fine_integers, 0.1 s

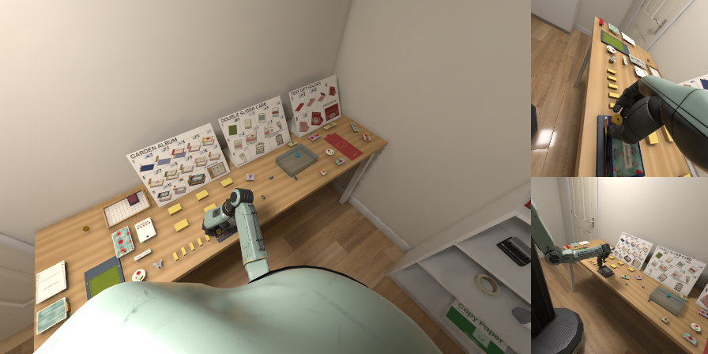R 287 420 60, -1 2 -100, -64 77 2, 28, tips 19 32 149, 31 79 150, 8 80 150, -13 49 80. Base. Head 33 52. Camera 93 41 928, 52 34 -79, 54 -84 0
28658,42012,5963,-10714,29529,323,2827,1903,3227,14900,3093,7914,14980,844,8015,14966,-1336,4878,7959,0,0,0,5763,9065

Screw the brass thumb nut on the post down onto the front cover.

28647,41991,5950,-16323,26964,154,2769,1896,3239,14899,3091,7919,14978,842,8021,14963,-1341,4897,7917,8,0,-1,5760,9066
